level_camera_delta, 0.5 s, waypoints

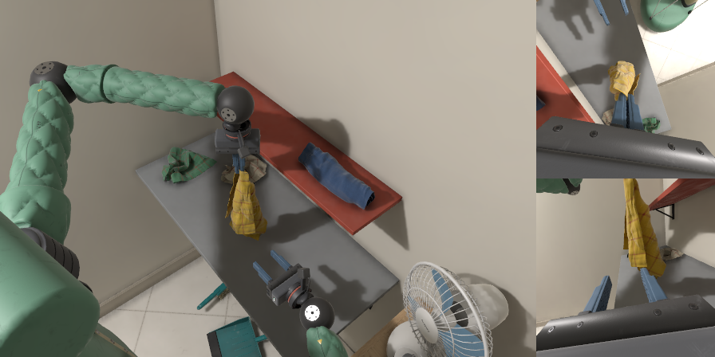R -6 993 631, -62 3 78, 78 0 62, 51. L -76 787 791, 0 100 0, -100 0 -2, 2. Base. Camera 1164, 0 72 69, 100 0 0

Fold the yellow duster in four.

R492500506502500501500 L502504502500456500498 B500500500
